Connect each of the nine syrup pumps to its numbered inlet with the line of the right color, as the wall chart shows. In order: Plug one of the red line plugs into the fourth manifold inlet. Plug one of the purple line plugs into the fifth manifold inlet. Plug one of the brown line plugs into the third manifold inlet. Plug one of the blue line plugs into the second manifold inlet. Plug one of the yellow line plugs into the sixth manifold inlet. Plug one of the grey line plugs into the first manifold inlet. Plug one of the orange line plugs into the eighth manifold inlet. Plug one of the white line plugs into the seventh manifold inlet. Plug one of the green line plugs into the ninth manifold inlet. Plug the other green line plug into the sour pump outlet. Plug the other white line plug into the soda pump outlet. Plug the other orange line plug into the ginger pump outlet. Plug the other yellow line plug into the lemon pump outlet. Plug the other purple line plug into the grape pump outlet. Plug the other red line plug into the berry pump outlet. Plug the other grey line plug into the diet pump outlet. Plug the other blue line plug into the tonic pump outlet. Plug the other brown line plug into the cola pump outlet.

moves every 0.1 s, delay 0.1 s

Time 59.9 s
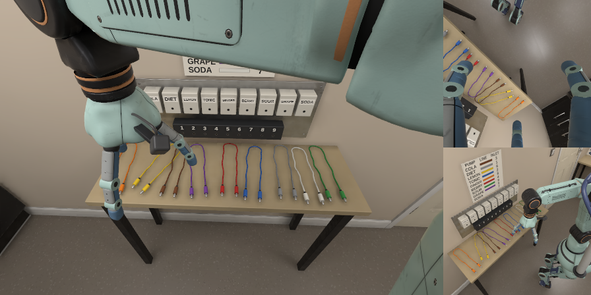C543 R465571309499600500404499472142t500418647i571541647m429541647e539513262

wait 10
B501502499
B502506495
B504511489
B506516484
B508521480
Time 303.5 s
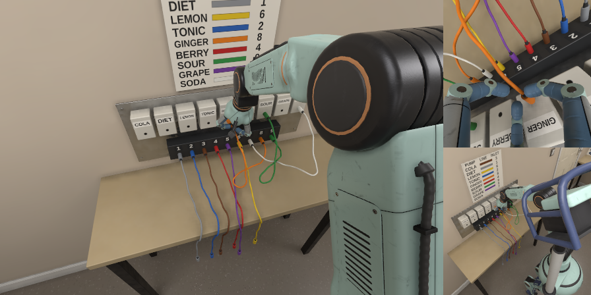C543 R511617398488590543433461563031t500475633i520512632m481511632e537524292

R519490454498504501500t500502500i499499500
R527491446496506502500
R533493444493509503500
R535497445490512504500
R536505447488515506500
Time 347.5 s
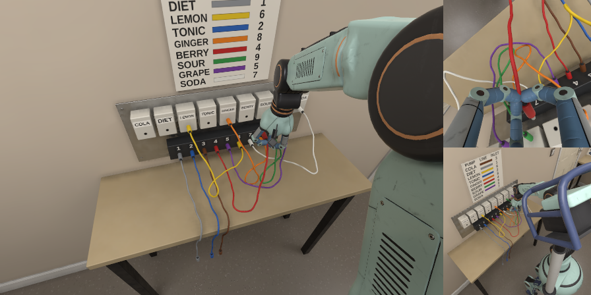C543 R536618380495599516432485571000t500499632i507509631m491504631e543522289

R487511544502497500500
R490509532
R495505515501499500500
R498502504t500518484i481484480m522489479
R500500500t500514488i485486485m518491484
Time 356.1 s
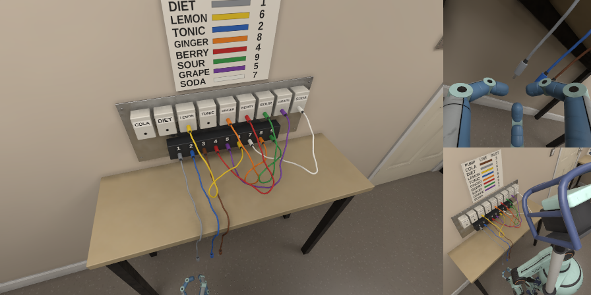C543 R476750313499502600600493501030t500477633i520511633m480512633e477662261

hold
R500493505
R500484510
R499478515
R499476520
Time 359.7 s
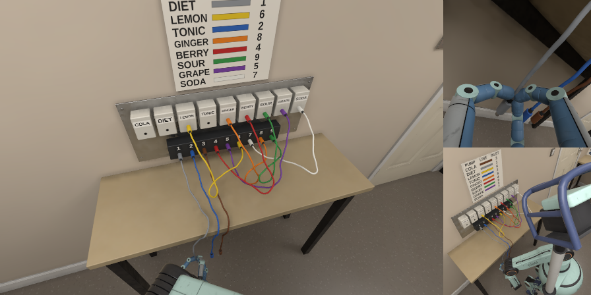C543 R475732327499503600600493501002t500487631i502502632m491506630e471644277

Rt500512493m513492490
Rt500512492i484490485m513492489
Ri483490484m514491488
Rt500513492i483489484
Rt500513491i483489483m515491487
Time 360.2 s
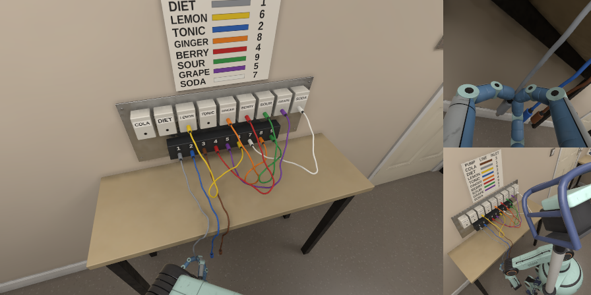C543 R475732327499503600600493501001t500487631i502502632m492506631e471644277

Ri482489482
Rt500514491m516490486
Rt500514490i481488481m516490485
Ri481488480m517490485
Rt500515490i480488480m517489484
Rt500515489i480488479
Rm518489483
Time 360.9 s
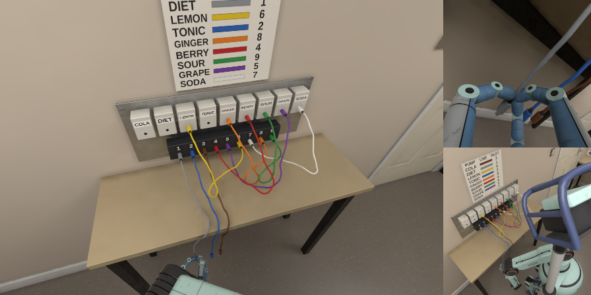C543 R475732327499503600600493501000t500488631i502502632m492505631e471644277

R500499498t500516488i479487477m519489482
R499494487497500497500m519488482
R497487474493499495500i478487476m519488481
R495475467488499493500t500517487i477486474m521487479
R495462466484499493500t500518486i476486473m522487478
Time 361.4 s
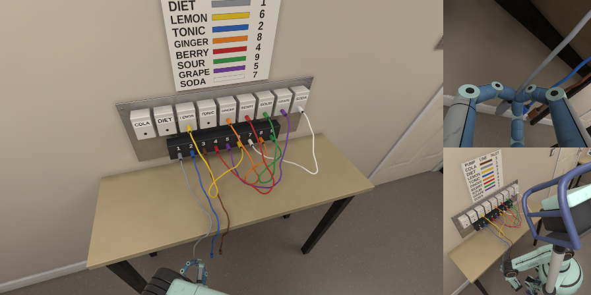C543 R474728319498510599599488503000t500488631i502502632m492505631e464633270

R498452473480501497500
R502446482477504502500
R507442491478511506500t500518486
R512442497481518510500i476486473
R514446500483524514500
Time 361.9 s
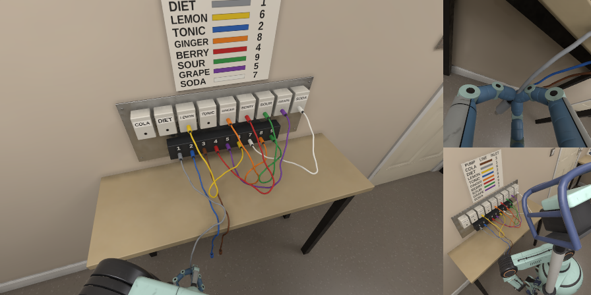C543 R475702308504546589600492499000t500489631i501501632m492505631e461582267

R512452500485526516500
R509455499487528518500
R506460498488527520500
R502463497489526521500m522487477
R499464497489526522500
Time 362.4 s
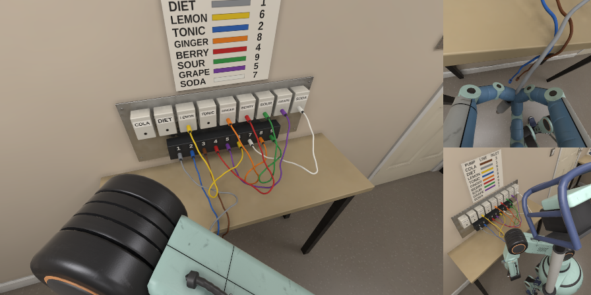C543 R480678307520571567587519454000t500490631i501501631m492504631e483545272

R496464498490526522500
R493465501492526522500
R491464505494527522500
R491464509496527521500
R491464513497528519500
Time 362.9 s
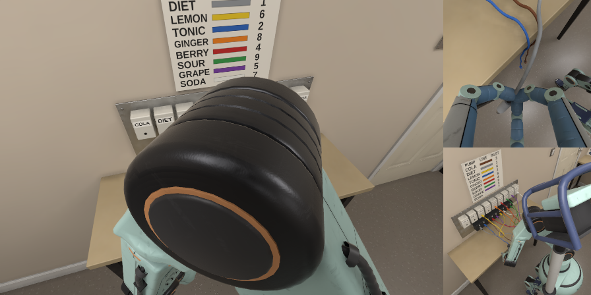C543 R477659307514587546542537417000t500490631i501501632m492504631e508525272

R491463516497529518500
R492465519498529516500
R494466521498531515500
R495466522497531513500
R496467522496531511500
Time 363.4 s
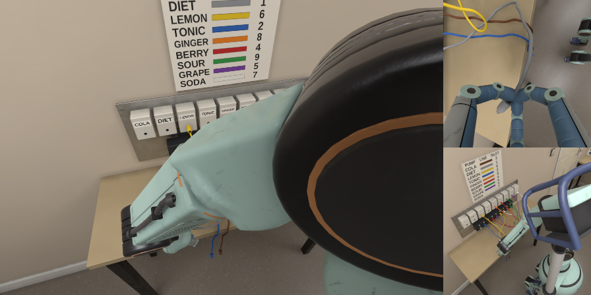C543 R472639316508593536478537410000t500490631i501501632m492504631e524518270

R495467521494531511500
R494466521493531512500
R490465525493530512500
R486467531493529513500
R484476541494525512500t500517487
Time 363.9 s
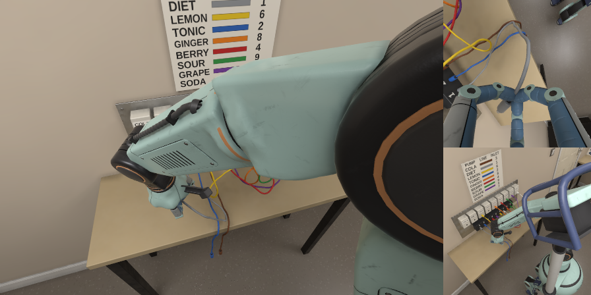C543 R468620329503598521425516436000t500490631i501501632m492505631e528517272

R484487549496521509500
R485498554499516505500
R486506556500511503500
R486510556501509503500
R487510552501507502500
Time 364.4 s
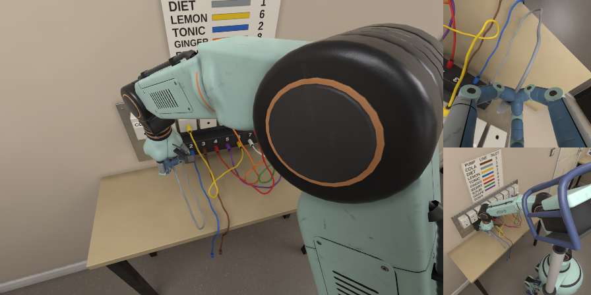C543 R460617357496599515407502463000t500490631i501501632m492505631e518528288

R490509542501505501500
R493508530501504501500
R496505515
R499502505
R500500500
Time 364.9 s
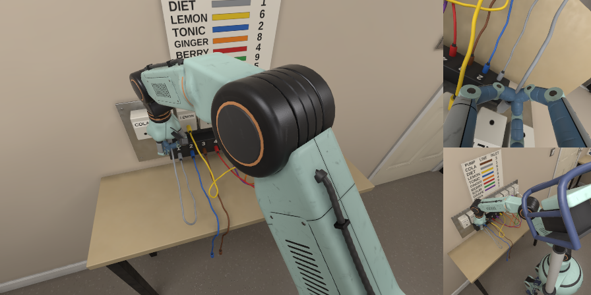C543 R456621373495599516405500470000t500490631i501500632m492504631e512537298

R500500500501500500500
hold
hold
hold
R498499507507499502500
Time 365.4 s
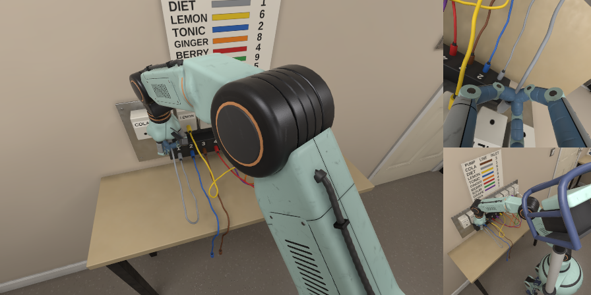C543 R456621374495598517405501470000t500490631i501501632m492505631e512536298

R495499513512499503500
R495499513509499502500
R496500511
R496501510
R497502507
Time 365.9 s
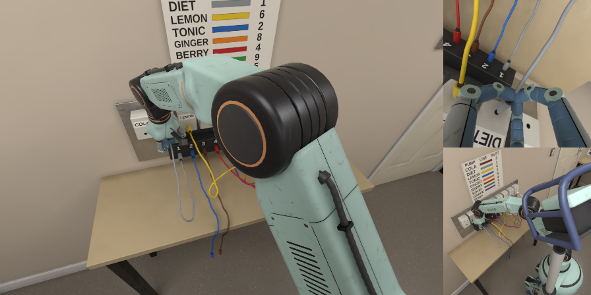C543 R454621380493596528405502469000t500490631i501501632m492505631e512537298

R498502505
R498501504
R498500504
R499499504
R499498504502500501500
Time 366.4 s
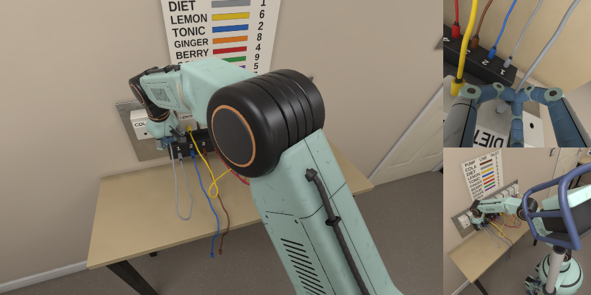C543 R453621382492596528405502469000t500490631i501501632m492504631e511539299

R499497504503500501500
R499498503502500501500
hold
hold
hold
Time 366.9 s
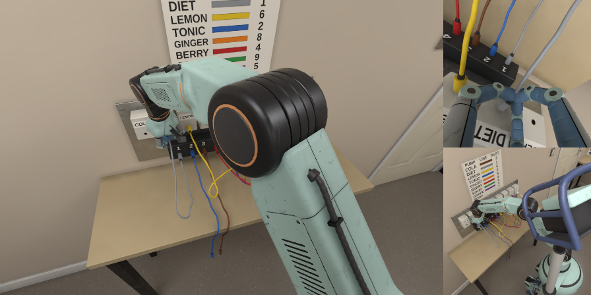C543 R453620383491595531405501470000t500490631i501501632m492504631e511538299

hold
R500500503504500501500
R499501505507500502500
R498500506508499502500
R498500507508499502500
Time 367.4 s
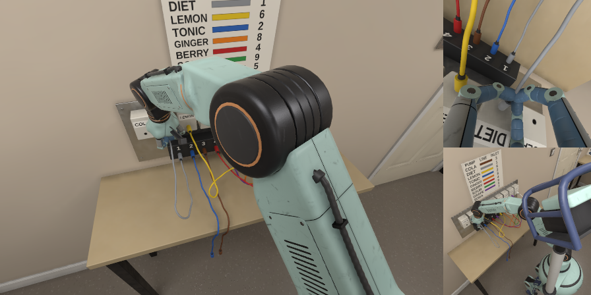C543 R453621384490592537405502470000t500490631i501501632m492504631e512536297

R497500508
R497499509
R497500508501500500500
R498499508
hold
